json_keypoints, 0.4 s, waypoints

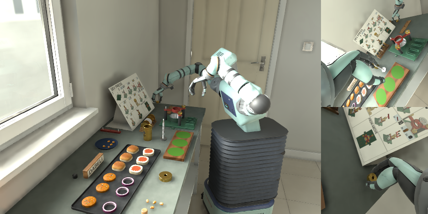R 554 -396 838, 0 0 -100, 99 10 0, 21, tips 13 21 105, 18 55 105, 3 55 105. L 431 201 1090, 0 0 -100, -76 65 0, 40, tips 13 -13 105, 18 -66 106, 3 -66 105. Base. Camera 871 1494 1531, -17 -92 -36, -98 17 1
{"right": {"points": [554.7, -396.1, 957.7, 534.0, -398.1, 837.7, 574.9, -393.9, 837.6], "thumb": [12.9, 21.3, 104.5], "index": [18.1, 55.2, 105.3], "middle": [3.3, 54.9, 105.0]}, "left": {"points": [430.7, 201.1, 1210.0, 407.9, 220.2, 1090.0, 453.5, 181.2, 1090.1], "thumb": [12.7, -13.0, 104.8], "index": [18.0, -65.6, 105.5], "middle": [3.2, -65.9, 105.4]}, "base": [0.0, 0.0, 0.000]}

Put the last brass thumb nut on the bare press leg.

{"right": {"points": [552.7, -326.8, 986.9, 539.9, -331.4, 866.9, 564.7, -322.6, 866.8], "thumb": [13.9, 34.4, 101.5], "index": [17.1, 46.1, 103.3], "middle": [3.3, 50.9, 104.0]}, "left": {"points": [430.9, 201.3, 1209.8, 408.0, 220.5, 1089.7, 453.7, 181.3, 1089.9], "thumb": [12.8, -13.0, 104.8], "index": [17.9, -65.2, 105.5], "middle": [3.2, -65.2, 105.4]}, "base": [-0.1, -0.1, 0.000]}
